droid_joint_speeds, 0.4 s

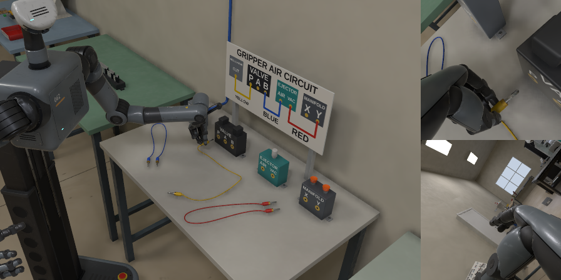R joints -54 11 43 119 -18 38 154, 251 -544 1264, 87 46 17, 44 -89 14, 96, tips 17 -13 122, 29 106 123, 6 107 125, -18 107 121. L joints 10 16 9 83 4 -102 126, 488 445 901, 31 -28 -91, 64 -65 42, 7, tips 17 -33 124, 25 -59 125, 6 -53 125, -13 -42 57. Torso joints 826. Base. Camera 836 -1139 2059, -16 80 -58, 98 20 1

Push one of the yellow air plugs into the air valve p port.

[0.00, 0.00, 0.00, 0.00, 0.00, 0.00, 0.00, 0.00, 0.000, 0.000, 0.000, 0.000, 0.000, 0.000, 0.000, 0.000, 0.000, 0.000, 0.000, 0.000, 0.16, 0.13, 0.02, -0.27, 0.06, 0.14, -0.13, 1.00, 0.000, 0.000, 0.000, 0.000, 0.000, 0.000, 0.000, 0.000, 0.000, 0.000, 0.000, 0.000, 0.000, 0.000, 0.000, 0.000]
